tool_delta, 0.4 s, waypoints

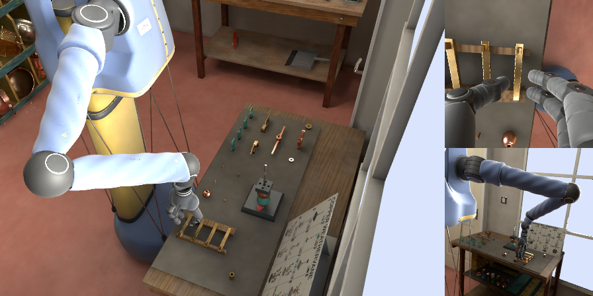R -179 1342 927, -6 100 2, -92 -6 38, 27, tips 0 -26 177, 15 24 178, -15 24 178. Base. Camera 1413, -2 72 70, 100 3 0

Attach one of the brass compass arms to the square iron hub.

R500497525500500500501t500500500i500500500m500500500 B500500500
